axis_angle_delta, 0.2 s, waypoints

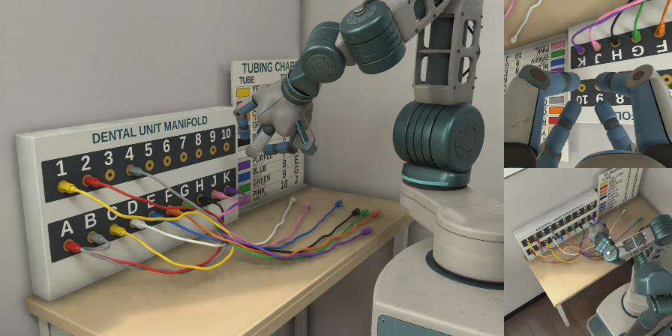R 485 -34 1045, 71 -30 -63, 69 45 56, 32, tips 0 -26 158, 26 0 158, 0 26 157, -25 0 157. Camera -70 745 1212, 58 -79 -23, -81 -59 -1

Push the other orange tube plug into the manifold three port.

position: -2.3 -6.5 -0.8; rotation: 0.03 0.08 -1.00 11.1; gripper: 3.3; thumb: 0.0 -0.1 0.0; index: 0.0 0.0 0.0; middle: 0.0 0.0 0.0; ring: 0.0 0.0 0.0
